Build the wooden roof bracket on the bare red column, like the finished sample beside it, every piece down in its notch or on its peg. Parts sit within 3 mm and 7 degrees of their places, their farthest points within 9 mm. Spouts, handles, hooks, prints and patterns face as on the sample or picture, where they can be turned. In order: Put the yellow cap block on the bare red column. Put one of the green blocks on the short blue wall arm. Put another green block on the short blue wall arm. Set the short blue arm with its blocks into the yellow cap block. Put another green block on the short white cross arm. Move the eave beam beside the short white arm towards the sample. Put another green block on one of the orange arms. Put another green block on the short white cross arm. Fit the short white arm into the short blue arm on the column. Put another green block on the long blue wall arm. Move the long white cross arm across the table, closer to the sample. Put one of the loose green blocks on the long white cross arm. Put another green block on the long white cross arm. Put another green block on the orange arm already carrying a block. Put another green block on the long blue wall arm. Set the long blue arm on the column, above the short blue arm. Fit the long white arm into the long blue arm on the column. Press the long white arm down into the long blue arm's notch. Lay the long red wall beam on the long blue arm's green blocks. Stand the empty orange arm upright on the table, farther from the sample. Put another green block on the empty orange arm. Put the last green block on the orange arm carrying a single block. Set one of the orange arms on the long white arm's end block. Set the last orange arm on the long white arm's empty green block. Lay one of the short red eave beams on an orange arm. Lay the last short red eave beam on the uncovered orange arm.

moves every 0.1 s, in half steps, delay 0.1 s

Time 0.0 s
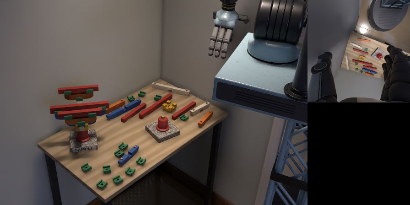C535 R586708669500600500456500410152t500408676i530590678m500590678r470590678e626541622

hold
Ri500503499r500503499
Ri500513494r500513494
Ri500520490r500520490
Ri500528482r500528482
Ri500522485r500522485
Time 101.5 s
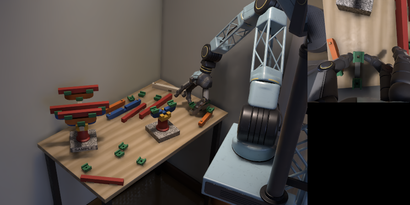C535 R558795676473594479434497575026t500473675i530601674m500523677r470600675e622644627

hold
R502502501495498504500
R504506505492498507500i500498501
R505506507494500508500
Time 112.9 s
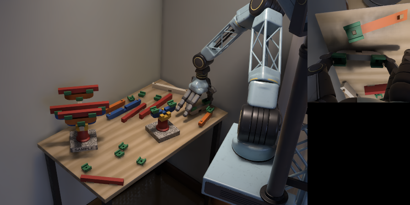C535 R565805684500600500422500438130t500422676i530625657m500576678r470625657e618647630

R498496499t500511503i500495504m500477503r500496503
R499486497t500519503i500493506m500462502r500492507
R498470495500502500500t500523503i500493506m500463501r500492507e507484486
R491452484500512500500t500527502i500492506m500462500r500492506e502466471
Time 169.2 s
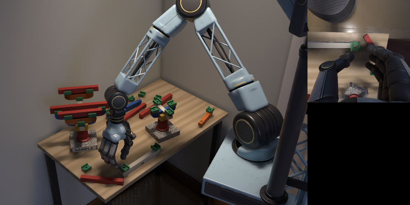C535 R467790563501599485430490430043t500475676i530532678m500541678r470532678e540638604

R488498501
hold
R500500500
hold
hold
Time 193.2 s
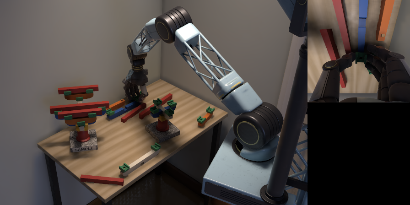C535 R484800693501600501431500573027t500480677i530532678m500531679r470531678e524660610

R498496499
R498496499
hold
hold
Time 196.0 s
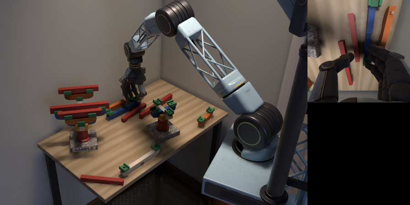C535 R482791681501600501431500573040t500475676i530532678m500539678r470531678e524649601

hold
hold
hold
R490498497t500498500i500496500m500496500r500497500
R474494493501500503500i500495500m500493500r500495500
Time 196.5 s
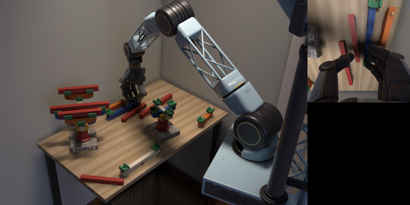C535 R481790680501600501431500573040t500475676i530532678m500538678r470531678e524649600

R451492485504498505500i500495500m500490500
R435490482505498507500i500499500m500498500r500501500
R432496480505498507500t500503499i500499500r500499500
R443504484503498506500t500499500i500498500m500494500r500498500
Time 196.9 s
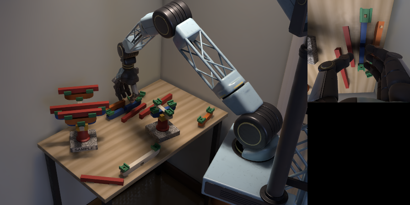C535 R469789677497600504430495572036t500473676i530528678m500532678r470528678e521649597

R465516488503498504500t500499500m500493500
R484522496i500498500
R496518498
R500510500
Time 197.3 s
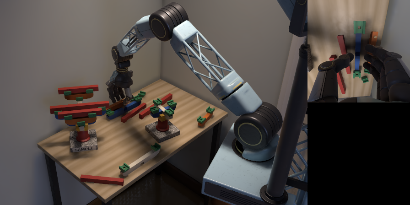C535 R464793675496600505430493571029t500473676i530526678m500526678r470526678e518652597

hold
hold
R500500500
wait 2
R500516500
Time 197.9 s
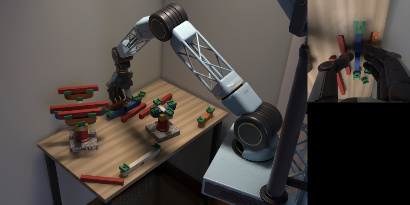C535 R464793675495600505430493571029t500473676i530525678m500525678r470526678e518652597

R500530500
R500544500
R500544500
R500538500
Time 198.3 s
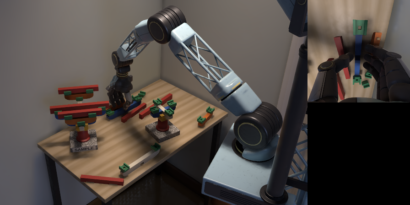C535 R464801675495600505430493571029t500473676i530525678m500525678r470526678e516657599

R500526500
hold
R501504498
R500500500
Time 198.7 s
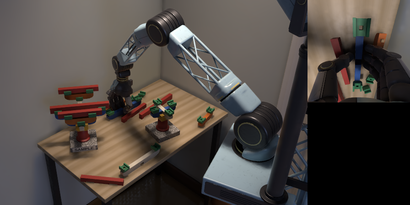C535 R464805675495600505430493571029t500473676i530525678m500525678r470526678e516658600

hold
Rt500502500i500498500m500498500r500499500
R500500500t500505500i500495500m500494500r500495500
R500502500t500509500i500491500m500491500r500492500
Rt500511500i500489500m500490500r500489500
Rt500505500i500495500m500494500r500495500
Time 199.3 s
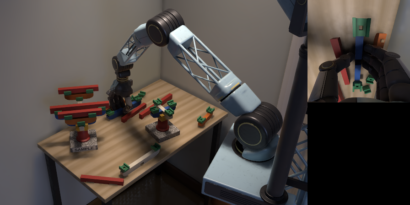C535 R464805675495600505430493571018t500478676i530520678m500519678r470520678e516659600

Rt500501500i500499500m500498500r500499500
R500498500t500509496i500496498m500495498r500497498
R500486500t500516493i500492496m500492496r500493497
R501468498t500520491i500490495m500490495r500491496e505482487
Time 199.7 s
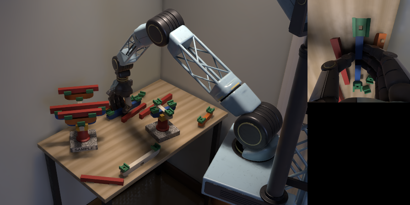C535 R464804675495600505430493571015t500480676i530517678m500517679r470518678e516658600

R505436496i500491497m500490496e512462477
R509410491t500520492i500490497m500489496r500490497e523442469
R527394478500502500500t500521491i500489496m500488496r500489496e535422460
R547396462500504500500e545412449
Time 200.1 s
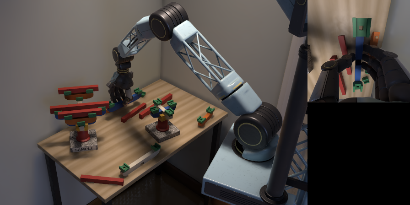C535 R466787673495600505430493571014t500481676i530517678m500518678r470518678e521646594

R562408447500506500500e551408441
R574420437500508500500e558410438
R584432431500510500500e561414435
R586438428500510500500
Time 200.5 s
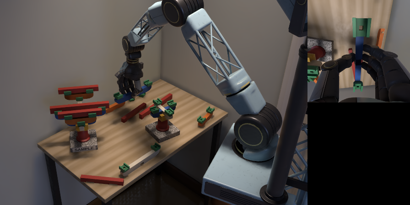C535 R481770660494600507434491575013t500481676i530517678m500517678r470518678e533627580

R587444426500510500500
R589450425498510499500
R590456423499510497500
R589464425501510498500
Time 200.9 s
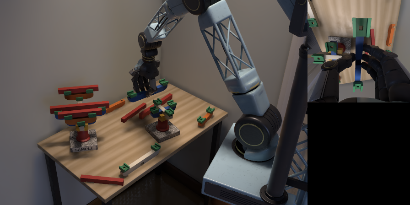C535 R500759645494599508440490580013t500481676i530517678m500517678r470518678e549612566

R575482435501508498500
R559502452498508499500
R533522472
R515532488499502497500
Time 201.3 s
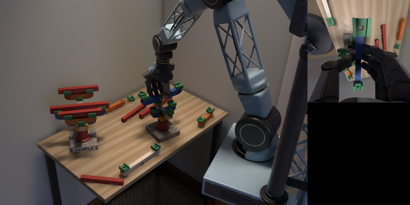C535 R513758634494599509445489583013t500481676i530517678m500517678r470518678e559606559

R505528496
R501516498
R500504500
hold
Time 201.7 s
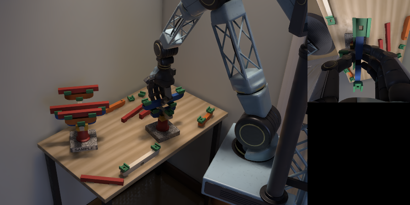C535 R514762634495599509445490583013t500481676i530517678m500517678r470518678e556607561

hold
hold
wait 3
R500504500500502496500
R500510500501504494500
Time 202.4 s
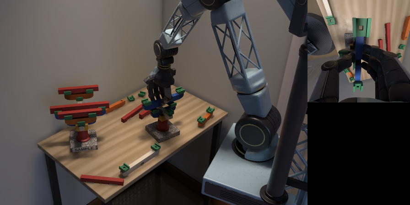C535 R514763634496600509445491583013t500481676i530517678m500517678r470518678e555607561

R498510499500502496500
R500506500
R502504501
R500506500
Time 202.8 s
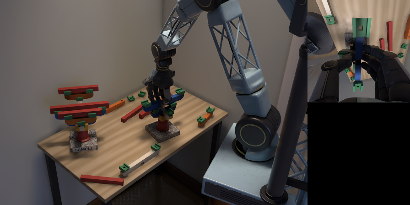C535 R513764634498600509445492583013t500481676i530517678m500517678r470518678e553608561

R500508500
R500506500
hold
hold
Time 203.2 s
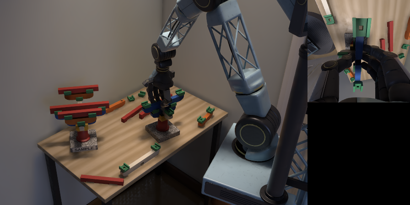C535 R513766634498600509445492583013t500481676i530517678m500517678r470518678e552609562

hold
R500500500
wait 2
R501502498
R502504496
R502506496
R501504498
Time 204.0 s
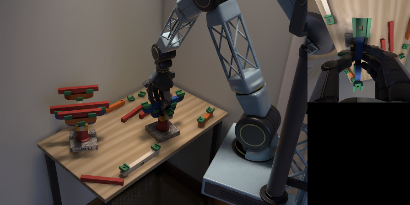C535 R514766633498600509445492583013t500481676i530517678m500517678r470518678e552609562

R500504500
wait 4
R500502500t500510496i500495498m500494498r500494498
R501500498t500501500i500499500m500499500r500499500
Rt500499500i500501500m500501500r500501500
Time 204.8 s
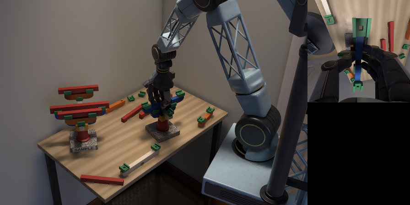C535 R514767633498600509445492583014t500480676i530517678m500518678r470518678e552609562

hold
Rt500500499i500501500m500501500r500501500
R500498500t500499500i500501500m500501500r500501500
R500486500t500495500i500505500m500505500r500505500
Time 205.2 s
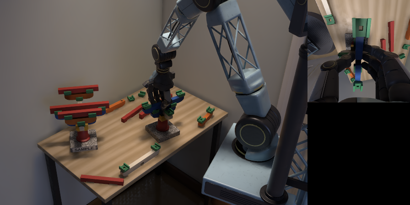C535 R514766633498600509445492583018t500478676i530519678m500520679r470520678e552609562

R504470497t500490500i500509500m500509500r500509500
R514450487500498500500t500488500i500511500m500511500r500511500
R522442471i500509500m500509500
R526460442498494499500
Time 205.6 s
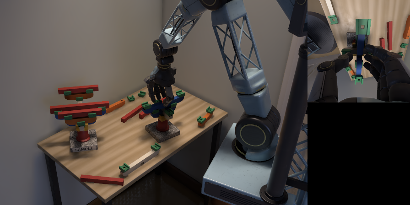C535 R516757630498600509445491583039t500468676i530529678m500530679r470530678e560605556

R523490415496490498500
R507520397495486497500
R488540390493484496500
R471554392492484498500
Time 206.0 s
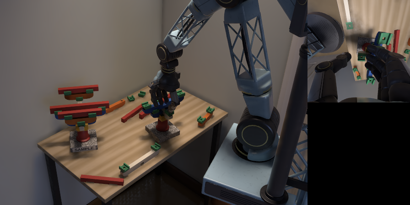C535 R518760609498600506437495577043t500466676i530532678m500532679r470532678e566601549

R459562402494484499500
R448570414494486499500
R440580430494486499500
R445588455494490499500
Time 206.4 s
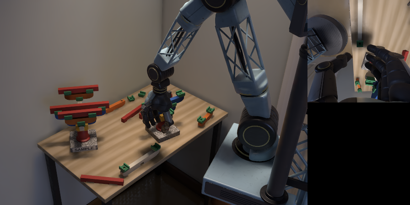C535 R508775591500600502429498570043t500466676i530532678m500532679r470532678e552606549

R456590477
R472574494499498502500
R487554500
R496532503
